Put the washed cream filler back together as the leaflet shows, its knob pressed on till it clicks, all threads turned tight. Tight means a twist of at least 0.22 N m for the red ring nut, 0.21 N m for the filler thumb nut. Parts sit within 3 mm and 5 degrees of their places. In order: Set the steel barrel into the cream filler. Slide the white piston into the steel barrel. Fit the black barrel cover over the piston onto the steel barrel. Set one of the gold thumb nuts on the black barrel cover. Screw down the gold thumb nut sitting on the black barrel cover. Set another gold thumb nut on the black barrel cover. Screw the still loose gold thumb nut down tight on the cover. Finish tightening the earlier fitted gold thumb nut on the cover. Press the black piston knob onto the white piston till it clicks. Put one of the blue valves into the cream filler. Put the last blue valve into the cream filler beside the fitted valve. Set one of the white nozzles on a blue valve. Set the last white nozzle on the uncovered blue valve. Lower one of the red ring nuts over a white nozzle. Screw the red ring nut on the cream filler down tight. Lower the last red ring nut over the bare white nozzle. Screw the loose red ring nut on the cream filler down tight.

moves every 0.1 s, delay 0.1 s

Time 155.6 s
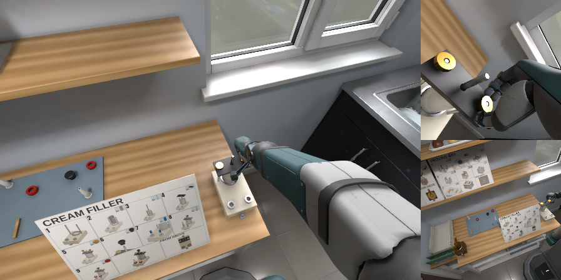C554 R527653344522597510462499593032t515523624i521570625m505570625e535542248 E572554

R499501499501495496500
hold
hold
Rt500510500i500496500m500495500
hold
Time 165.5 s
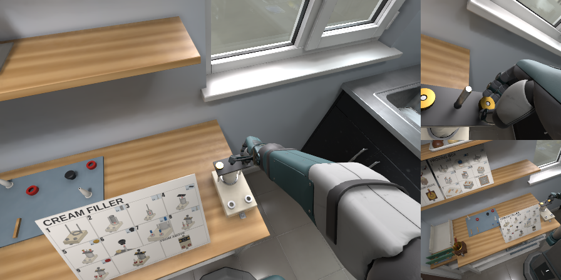C554 R527653344482598504519500598019t512530624i522563625m504564625e537542248 E572554

Rm501494498
Rt505511497i499494498m500497499
Rt499500500i499500500m499500500
Rt499498500i500502500m500502500
Rt500496500i500504500m500504500
Rt501495500i500506500m500506500
Rt502495500i499506500m500504500
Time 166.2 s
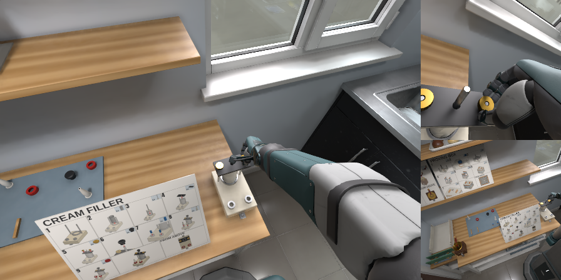C554 R527653344482598504519500598025t512526624i522566625m504566625e537542248 E572554

Rt503498500i499503500
Ri499500500
R500499500
R499499500
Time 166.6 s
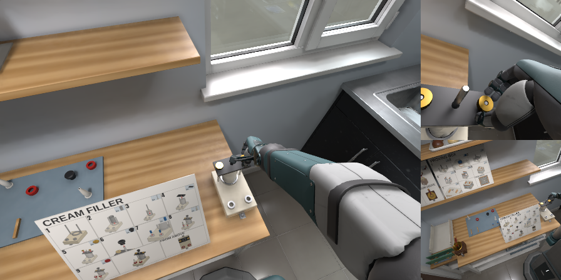C554 R528653344482598504519500598033t515523624i521571625m504570625e537542248 E572554

R497499500500489492500
R495500500499471479500
R494501499502459470500
R494501498506455467500
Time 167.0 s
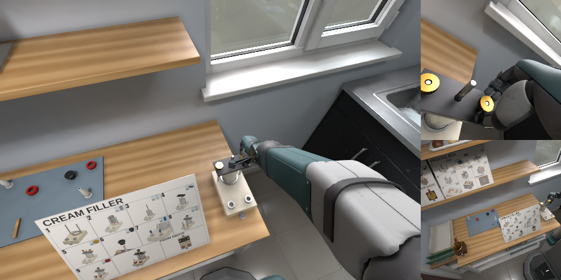C554 R527653344501600501493499600032t515523624i521570625m504570625e537542248 E572554

R495500497507465474500
R498499498504482487500
R499500499
hold
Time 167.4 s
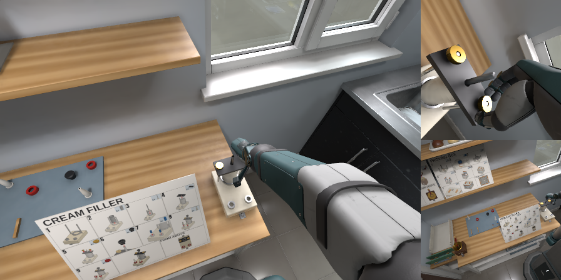C554 R527653344527595514454500589032t515523624i521570625m504570625e535542248 E572554

hold
hold
Rt500506500i500496500m501496500
Rt500510500
Rt500505500i500496500m500496500
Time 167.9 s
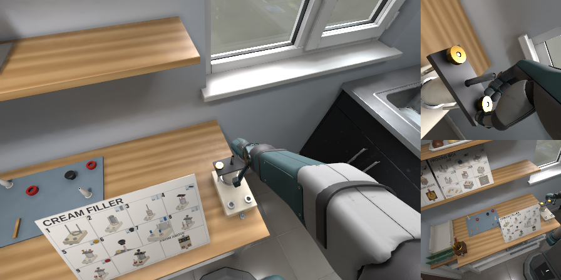C554 R526653344527595514454500589028t515526624i521568625m504568625e535542248 E572554

Rt500499500i500495500m500496500
Ri500498500m500496500
Ri500501500m500496500
Rt501513497i500494498m500499499
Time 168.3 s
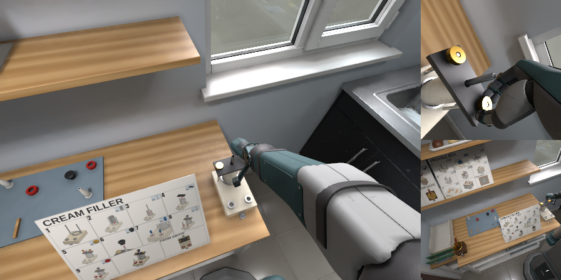C554 R526653344527595514454500589024t515526625i521565626m504564625e535542247 E572554

Rt502523493i499487496m500496498
Rt502522493i499486496m500495497
R500500500t502520494m500493497
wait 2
R501500500500502501500m501494498
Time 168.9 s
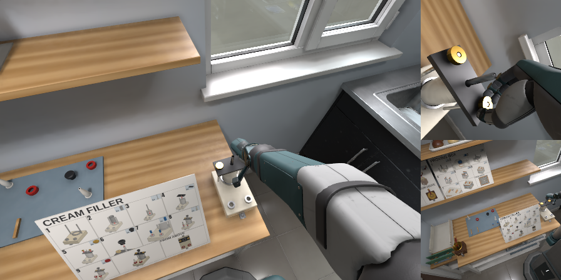C554 R526653343527595514454500589020t515529624i521564625m504564624e535542248 E572554

R502499502497511508500
R504499503494522516500
R505499503494529521500t503519494i500489496
R506499502496532523500t505521494i500488496
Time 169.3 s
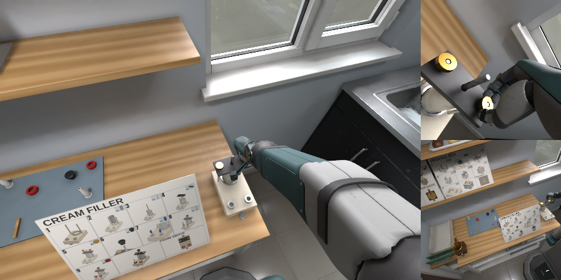C554 R526653344514599504473500596020t512529624i521563625m504564625e535542248 E572554

R507500501498533523500t507523493i499487496
R508500500500530521500t509524492m500492497
R506500499501520514500t511524492
Rt512522493i498487495m500493497
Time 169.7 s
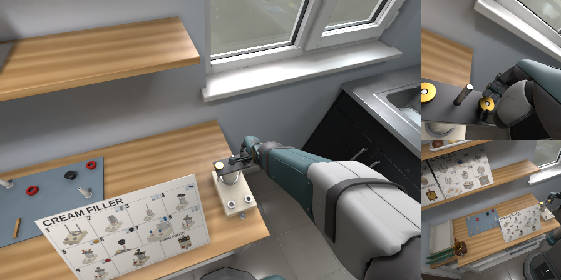C554 R527653344485599503516500599019t509530624i522563625m504563625e537542248 E572554

hold
Rt513521493
Rt507516496i499490497m500495499
Rt500506499i500497500m500498500
Rt496499500i500501500m500501500
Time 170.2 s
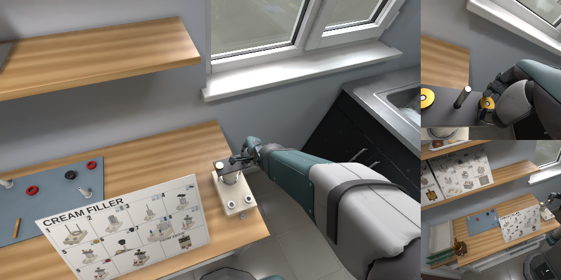C554 R527653344483598504519500598020t513529624i522563625m504564625e537542248 E572554

Rt497497500i500503500m500503500
Rt498496500i500505500m500505500
Rt501484499i500518499m500516500
Rt503485499i499517499
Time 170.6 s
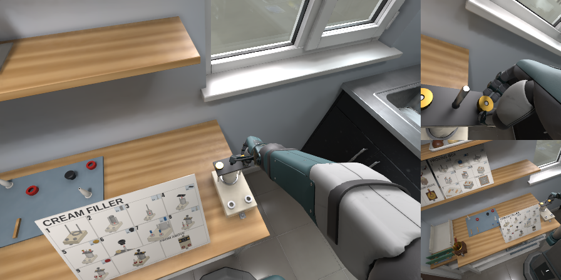C554 R528653344483598504519500598028t510525624i522568626m504568625e537542248 E572554

Rt504489500i499511500
Rt503497500m500504500
hold
Ri500499500
hold
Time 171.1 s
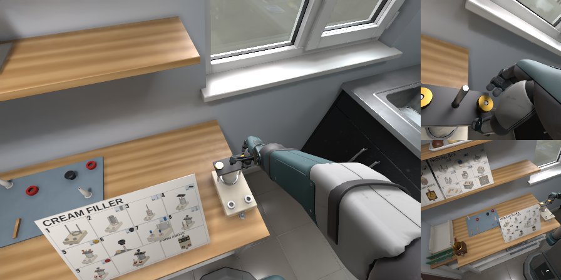C554 R528653344483598503519500598054t515512624i521582625m504581625e537542248 E572554

R500498500
R500488500
R499478502
R494478510500498499500
R488486521499496498500
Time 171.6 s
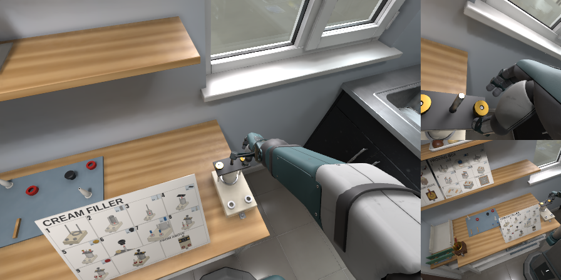C554 R527647345483598504519500598054t515512624i521581625m504581625e537541246 E572554

R481502536499493497500
R476514547500491496500
R469522549500490496500
R464526546501489496500
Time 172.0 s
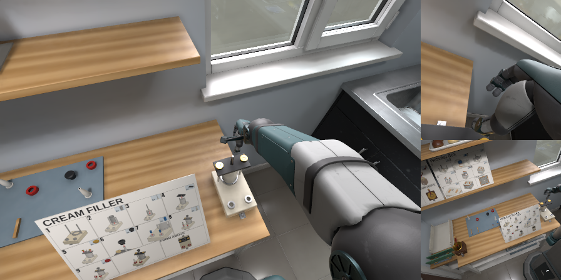C554 R519649360487599501508501600054t515512624i521581625m504581625e535547255 E572554

R457528540501488496500
R452529534501487496500
R448529529502487496500
R446528525502487496500
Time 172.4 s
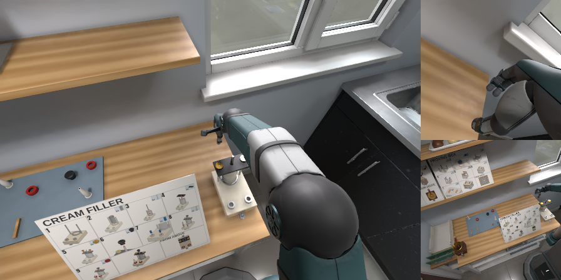C554 R502660376493600498491501600054t515512624i521581625m504581625e527563271 E572554

R445527520502487497500
R447525517502488497500
R458520512501491498500
R471513507501494498500
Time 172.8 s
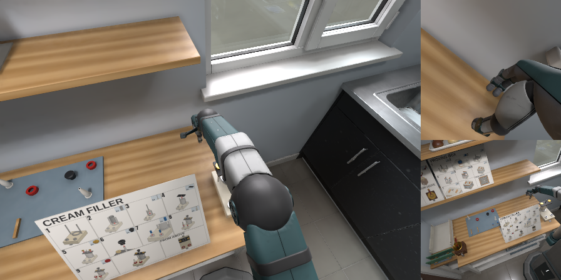C554 R480672385499600499472501596054t515512624i521581625m504581625e516585280 E572554

R485506503
R494502500501499500500
hold
hold
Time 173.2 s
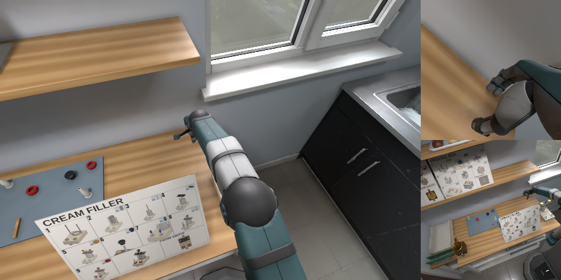C554 R476673385500600499470501595054t515512624i521581625m504581625e514589281 E572554

hold
R500500500
B498500500
B493500500
B485500500
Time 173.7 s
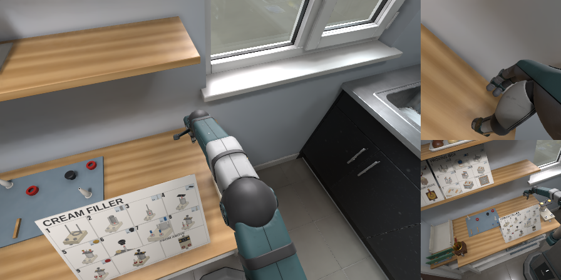C554 R475673385499600499470500595054t515512624i521581625m504581625e514588281 E572554

B475500501
B467500502
B459500503
B453500503
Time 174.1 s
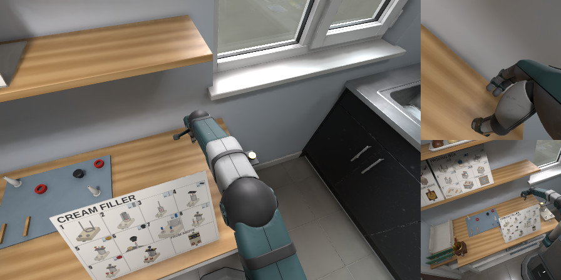C554 R475673385500600500470500595054t515512624i521581625m504581625e516588282 E572554

B445499503
B440499502
B435500500
B432500498
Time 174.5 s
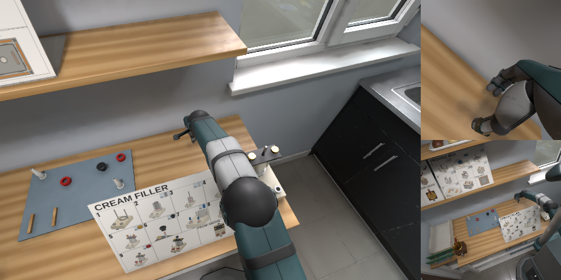C554 R475673385500600500470500595054t515512624i521581625m504581625e517588282 E572554

B428500500
B427500501
B425500500
B425500500
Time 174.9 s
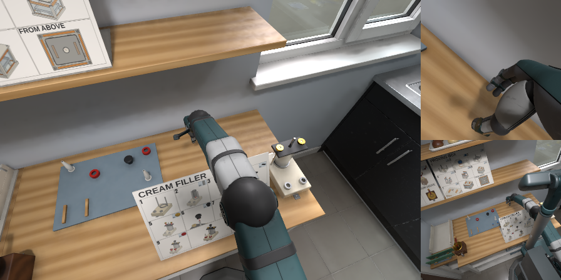C554 R476673385500600500470500595054t515512624i521581625m504581625e518588282 E572554

B427500500
B429499500
B433499500
B436500499
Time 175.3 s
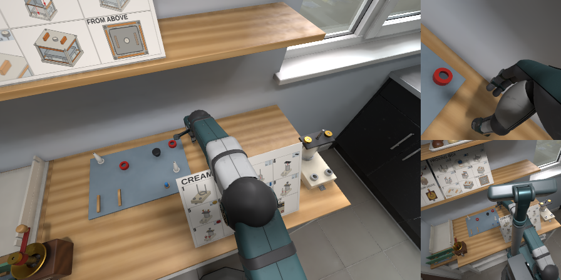C554 R476673385500600500470500595054t515512624i521581625m504581625e517588282 E572554

B442500498
B448500500
B454500500
B461500500
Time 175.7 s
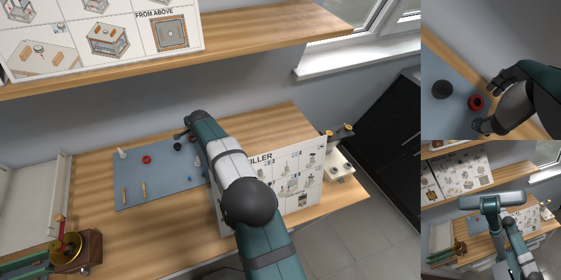C554 R476673385500600500470500595054t515512624i521581625m504581625e516588282 E572554

B469500500
B478500500
B486500500
hold
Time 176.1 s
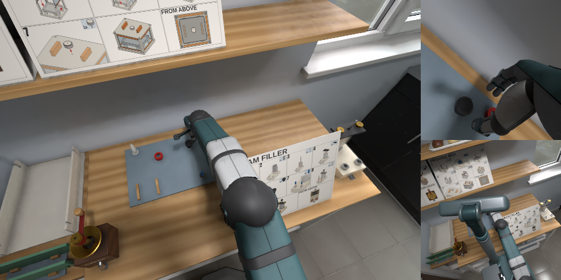C554 R476673386500600500470500595054t515512624i521581625m504581625e515588281 E572554

hold
hold
hold
hold
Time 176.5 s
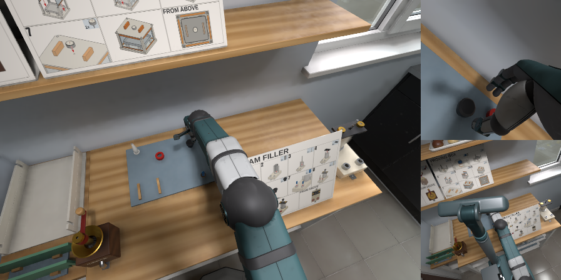C554 R476673385500600499470500595054t515512624i521581625m504581625e514588281 E572554

R495509499500499500500t500501500
R491518499500498500500t501506500i500496500m500498500
R491524498t500503500m500497500
R495524499501499500500t501507500i500496500m500498500
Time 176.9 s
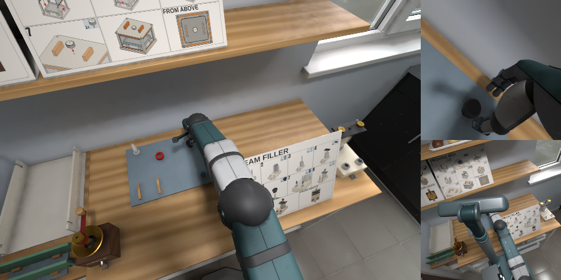C554 R473678385500600499468500595050t515515624i521580625m504580625e513591282 E572554

R499522499t500500501i500499500m500498500
R500518500t500499500
R499510500
Rt500499500
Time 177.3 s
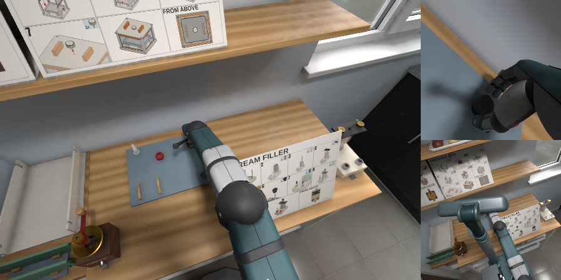C554 R472687385500600500468500595047t515516624i521577625m504578625e512597283 E572554

R500500500
hold
Rt500505500i500495500m500495500
hold
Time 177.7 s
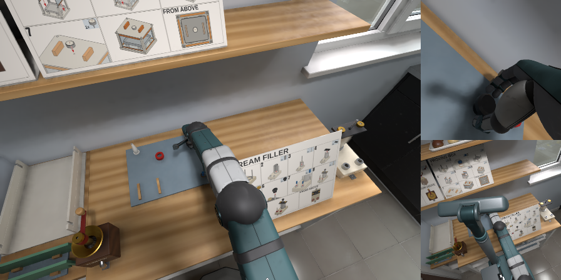C554 R472687385500600500468500595047t515516624i521577625m504578625e512598283 E572554

Rt500505500i500495500
Rt500504500i500495500m500496500
Rt500504500i500495500m500496500
Rt500504500i500495500m500496500
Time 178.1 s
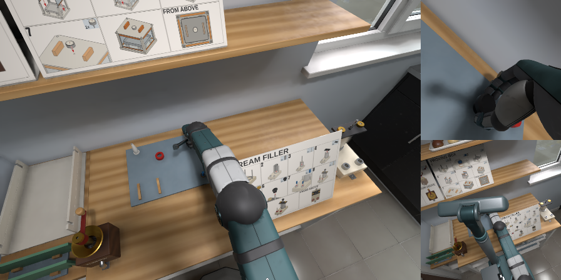C554 R472687385500600500468500595035t515521625i521571625m504572625e512598283 E572554

Rt500499500i499500500m500496500
Rt500502499i500498499m500501500
Rt500510498i500494498m500499499
Rt501517497i500489498m500497499
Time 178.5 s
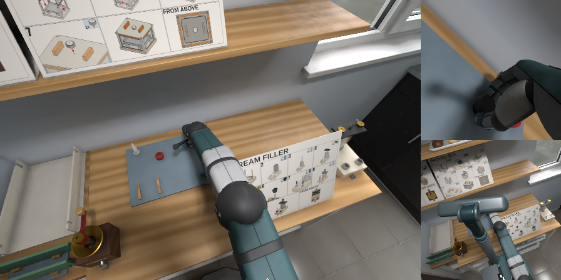C554 R472687385500600500468500595034t515521624i521570625m504570625e512598283 E572554

Rt501518496i499489498m500495499
Rt502517496i499488497m500494499
Rt502518495i499487496m500493498
hold
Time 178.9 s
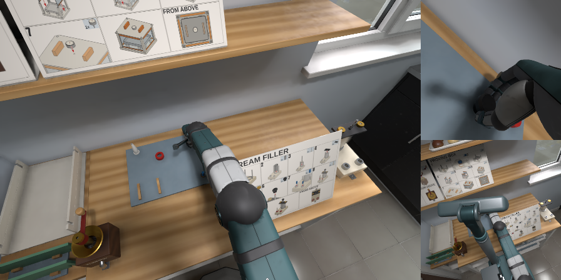C554 R472687385500600500468500595031t515524624i521569625m504569625e512598283 E572554

hold
Rt502519495i500487497
hold
R500499499t501520495i499486497
hold
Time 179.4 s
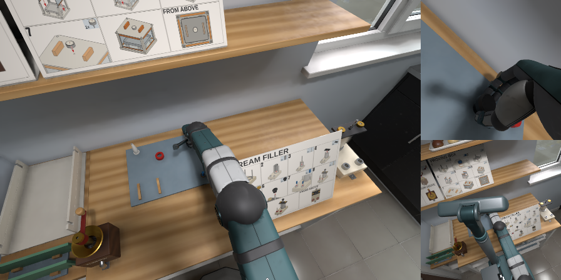C554 R472687385500600500468500595030t515524624i522569625m504569625e512598283 E572554

hold
hold
R501488499
R504476498
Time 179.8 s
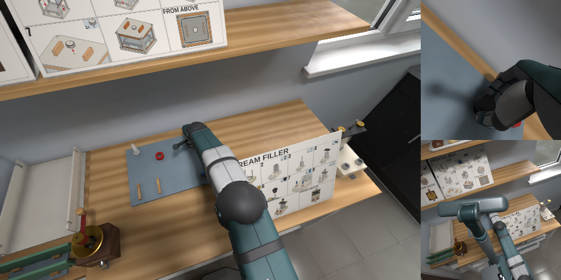C554 R472687385500600500468500595030t515523624i521569626m504569625e512597283 E572554

R515463494500502500500
R527458489500503500500
R537454485500505500500
R543456482499506500500
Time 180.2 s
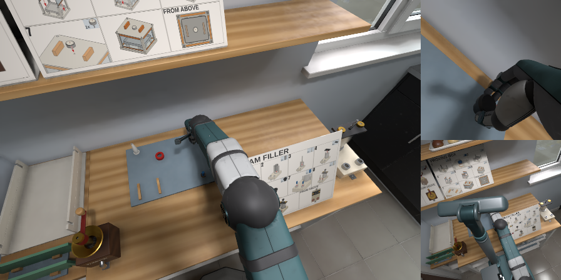C554 R478674383500600501470499595030t515523624i521569626m504569625e515584280 E572554

R547457481499506500500
R548458480499506499500
R550459480499507499500
R551460480499507500500
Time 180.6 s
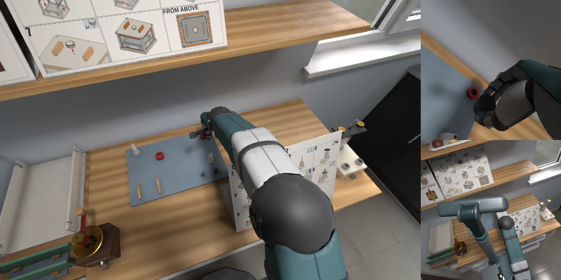C554 R498654374500600501479499598030t515523624i521569626m504569625e526560268 E572554

R551460480499508500500
R550460480499508500500
R549461481499508500500
R546464482499507499500
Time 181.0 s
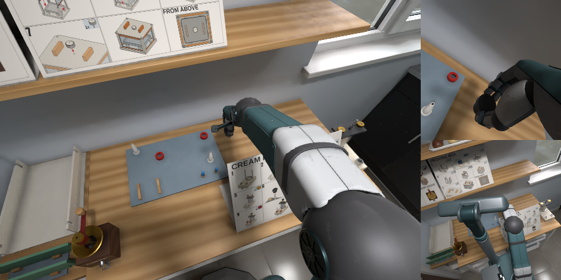C554 R516640367499600501489499599030t515523624i521569626m504569625e532550259 E572554

R537472486499506499500
R526481490499504500500
R515490496
hold
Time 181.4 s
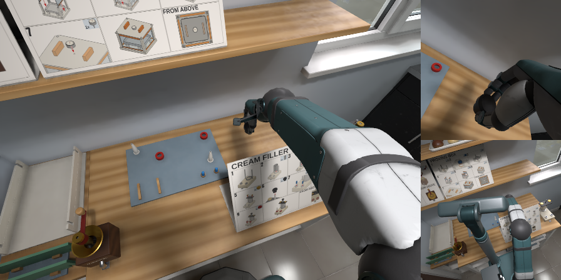C554 R531627361500600500498500600030t515523624i521569626m504569625e538543249 E572554

R502500500500500500500
hold
hold
hold
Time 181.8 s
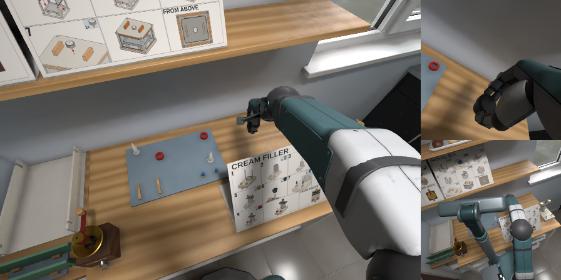C554 R532627361500600500498500600030t515523624i521569626m504569625e538543249 E572554

B505500499
B515500497
B527500495
B538500492
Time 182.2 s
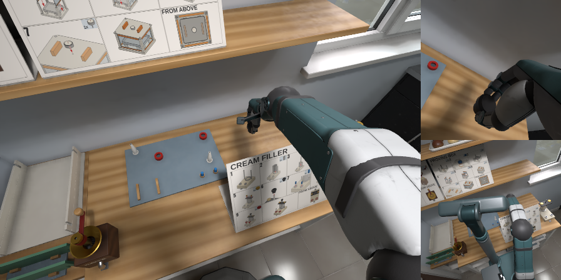C554 R532627361500600500498500600030t515523624i521569626m504569625e539543250 E572554

B547500489
B555499487
B562499485
B567499486
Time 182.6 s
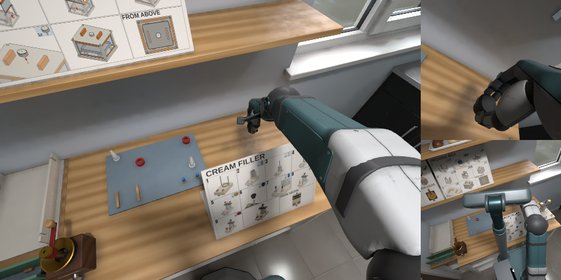C554 R532627361500600500498500600030t515523624i521569626m504569625e539543249 E572554

B570499486
B571499485
B569499485
B567499486
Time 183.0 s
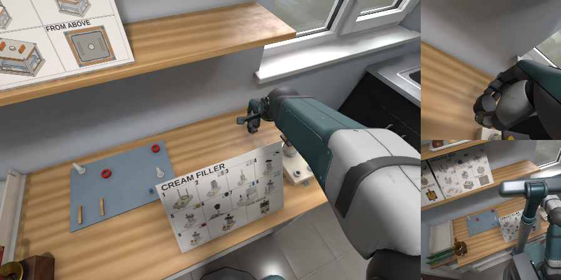C554 R532627361500600500498500600030t515523624i521569626m504569625e538543249 E572554

B562499487
B555499488
B547499490
B538500493
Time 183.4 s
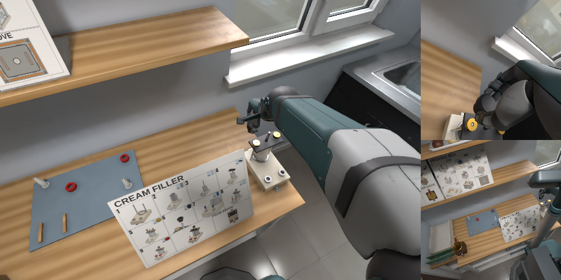C554 R532627361500600500498500600030t515523624i521569626m504569625e537543249 E572554

B528500495
B516500496
hold
hold
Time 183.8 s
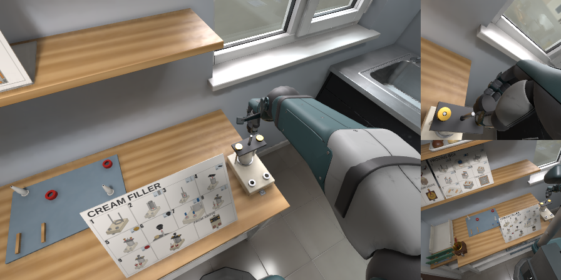C554 R532627361500600500498500600030t515523624i521569626m504569625e537543249 E572554

hold
hold
hold
hold
